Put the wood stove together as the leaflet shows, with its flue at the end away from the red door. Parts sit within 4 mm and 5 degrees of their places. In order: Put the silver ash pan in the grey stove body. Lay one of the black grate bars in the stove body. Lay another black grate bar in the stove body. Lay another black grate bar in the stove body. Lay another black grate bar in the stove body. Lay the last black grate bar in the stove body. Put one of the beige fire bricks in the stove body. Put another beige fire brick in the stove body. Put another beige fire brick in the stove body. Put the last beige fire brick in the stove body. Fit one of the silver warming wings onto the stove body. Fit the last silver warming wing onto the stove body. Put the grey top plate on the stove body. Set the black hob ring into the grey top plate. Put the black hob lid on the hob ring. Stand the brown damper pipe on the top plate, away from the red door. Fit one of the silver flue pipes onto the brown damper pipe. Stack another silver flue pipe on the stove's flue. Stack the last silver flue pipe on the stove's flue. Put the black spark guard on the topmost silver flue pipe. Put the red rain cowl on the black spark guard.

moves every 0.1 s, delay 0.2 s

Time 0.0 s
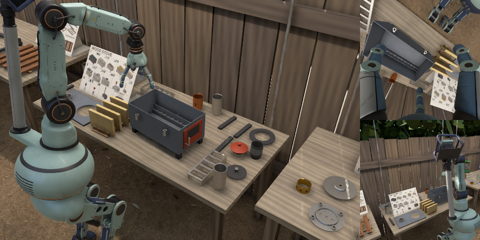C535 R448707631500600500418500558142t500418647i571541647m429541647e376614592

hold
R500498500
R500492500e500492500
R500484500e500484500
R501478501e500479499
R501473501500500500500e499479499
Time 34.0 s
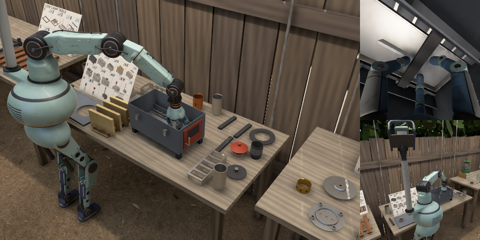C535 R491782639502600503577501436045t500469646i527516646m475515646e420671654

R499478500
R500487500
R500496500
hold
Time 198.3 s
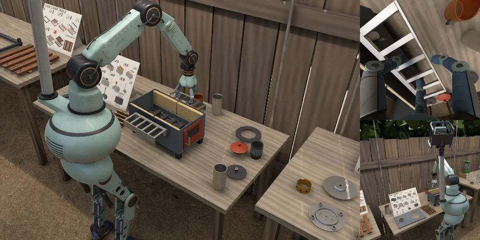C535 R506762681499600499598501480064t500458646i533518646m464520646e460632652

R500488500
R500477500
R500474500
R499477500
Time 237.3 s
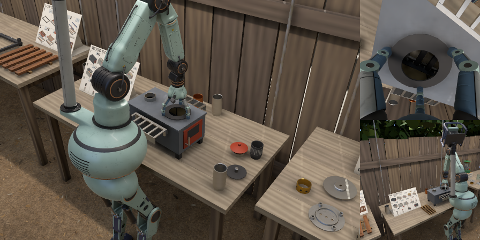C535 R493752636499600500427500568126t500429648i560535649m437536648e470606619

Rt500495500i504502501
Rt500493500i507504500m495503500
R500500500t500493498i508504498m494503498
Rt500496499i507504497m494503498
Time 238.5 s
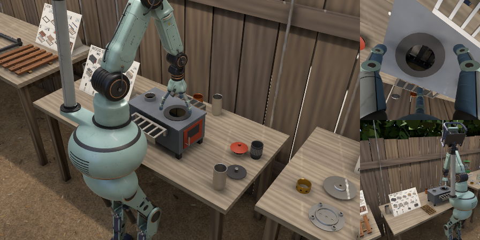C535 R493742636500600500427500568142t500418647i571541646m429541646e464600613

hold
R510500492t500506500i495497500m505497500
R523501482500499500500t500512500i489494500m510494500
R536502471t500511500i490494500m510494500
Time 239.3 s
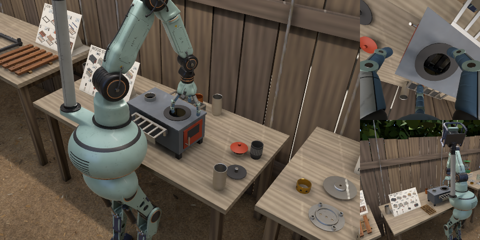C535 R504741627499600500426500567124t500430647i560535647m440535647e471601608

R551512459499498499500t500507500i490494500m510495500
R551516460499498499500t500508500i490494500m510494500
R550520461t500508500i490494500m510494500
R547525462499498499500t500509500i490494500m510494500
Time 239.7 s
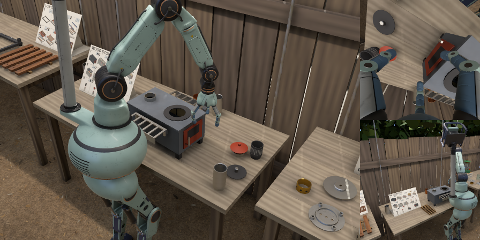C535 R529745607499600501424499565097t500438647i547527647m453528647e485608599

R545531464499498499500t500509500i489494500m510494500
R542539468500498499500t500508500i489494500m511494500
R537546472500498499500t500511500i491495500m510494500
R528553479t500512500i495497500m505497500
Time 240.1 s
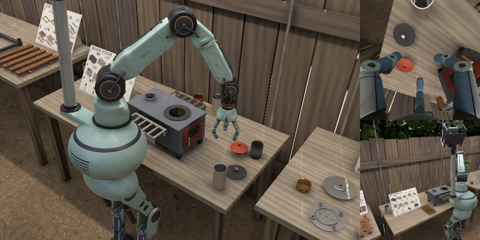C535 R550756591499600500422499563071t500450647i535520647m465521647e500622590

R519555485499499499500t500512500i497498500m504498500
R511547493t500503499i497499499m503498499
R504532498500499499500t500506498i491495497m510494497
R501517500t500506500i499500500m501500500
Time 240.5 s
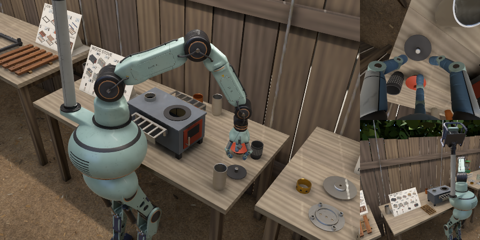C535 R563778580498600500421498561049t500463647i526515647m473516647e513643584

R500506501500500499500t500507499i494497498m506497498
R500501501t500502500i504502501m496502501
Rt500501500
R500501500t500503501i499499502m502499502
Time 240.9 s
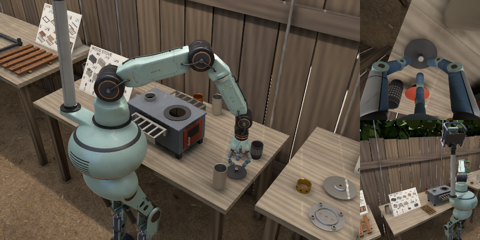C535 R564786580499600500420499560037t500470646i522513646m478513646e516651584

R499511500i497498501m503498501
R498521500500500499500t500504500i496498500m504498500
R498525500t500505500i495497500m505497500
R499522500t500505500i495497500m505497500
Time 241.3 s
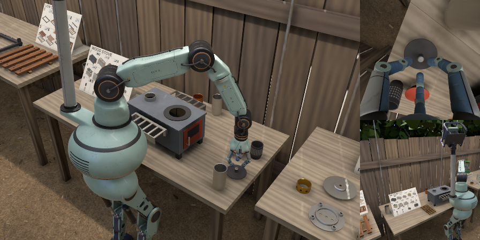C535 R564788580499600500420499560035t500473647i522513647m479512647e516652584

R500514500t500505500i495497500m505497500
Rt500505500i495497500m505497500
Rt500505500i495497500m505497500
Rt500505500i495497500m505497500
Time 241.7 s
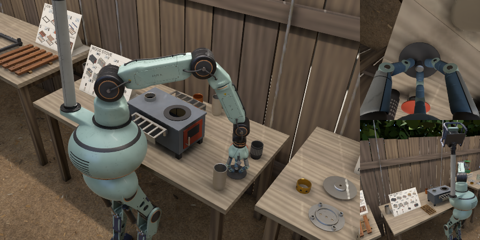C535 R563797580500600500420500560023t500479647i516509647m484509647e518659584

Rt500505500i499499499m501499499
Rt500501499i497498498m503498498
Rt500509495i486492492m514492492
Rt500517490i476486484m524486484
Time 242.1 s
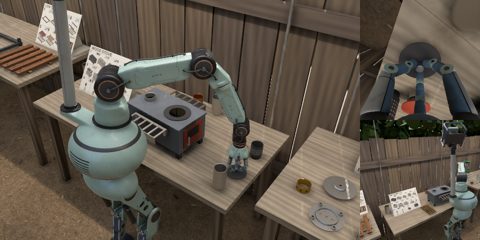C535 R563797580500600500420500560015t500484647i514508647m487507647e518659584

Rt500522486i470483477m530483477
Rt500522487i471484478m529484478
hold
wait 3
R500498500
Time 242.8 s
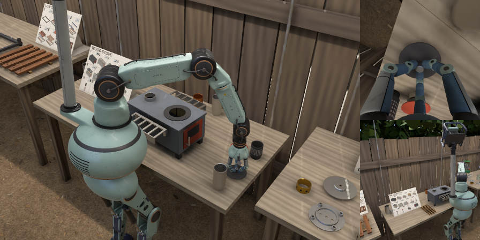C535 R563797580500600500420500560011t500486646i512507646m489506646e518659584

hold
hold
hold
R499488500
R499474500
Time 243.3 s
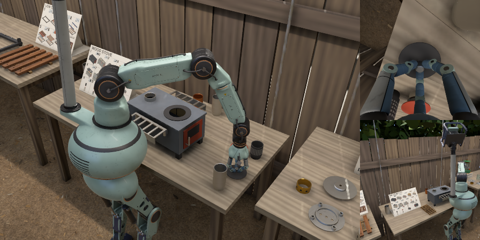C535 R563797580500600500420500560011t500486646i512507646m489506646e518659584

R499459501500501500500
R497449502
R495440505
R490439508500501501500
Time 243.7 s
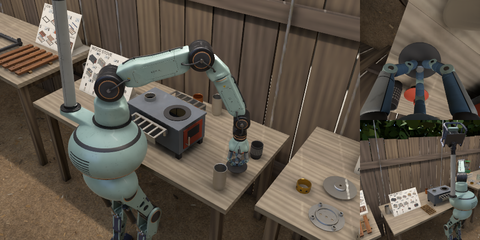C535 R563785580500600500421500561011t500486646i512507646m489506646e516651584

R485439512
R480443517500501501500
R473447523500502501500
R467454527
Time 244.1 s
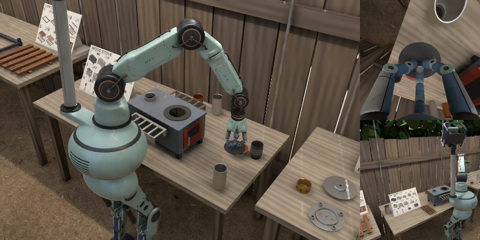C535 R558759584500600500421500562011t500486646i512507646m489506646e506629586

R460463533500501501500
R457474536500501501500t500521488m529485478
R453483539500502501500
R452491540
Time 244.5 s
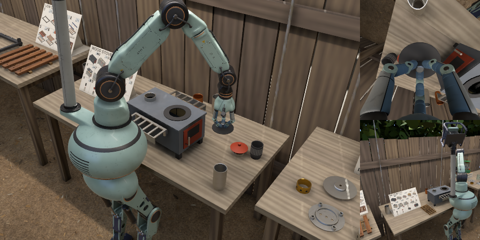C535 R542741597500600500423500563011t500486646i512507646m489506646e490611592

R452496541500501501500
R452499541500502501500
R451502541
R451503541501501501500
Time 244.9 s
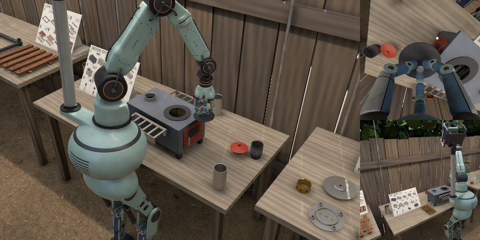C535 R522737614500600499424500565011t500486646i512507646m489506646e476602600

R453505540501501501500
R457508536501501501500
R467511527501501501500
R479513517
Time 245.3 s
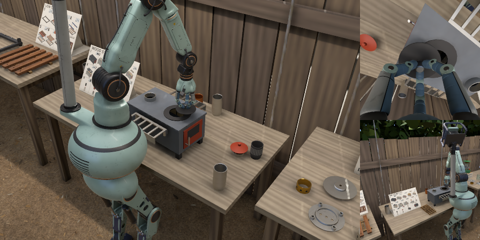C535 R501739631499600499425500567011t500486646i512507646m489506646e467599609

R491508509
hold
R500499500
hold
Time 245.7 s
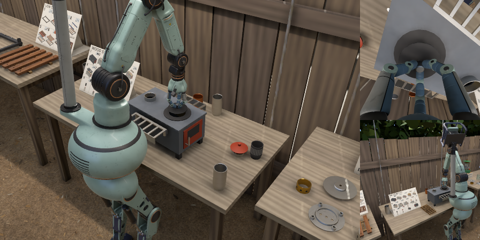C535 R493744638499600500426499567011t500486646i512507646m489506646e465601615

hold
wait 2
R501500501
hold
R500499500
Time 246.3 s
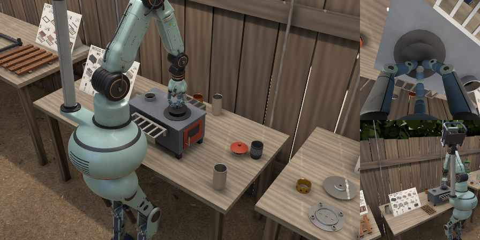C535 R493744638499600500426499567011t500486646i512507646m489506646e465601615

hold
hold
R500500499
R499502498499501500500
R499503498
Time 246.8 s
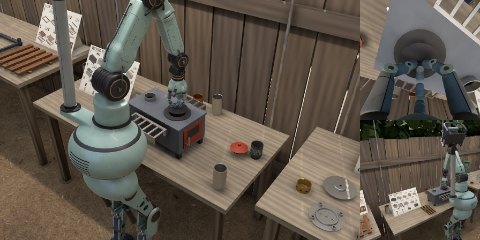C535 R493744638499600500426499567011t500486646i512507646m489506646e466602615

R499503498500500500500
R500504499
R500504500
R500504500
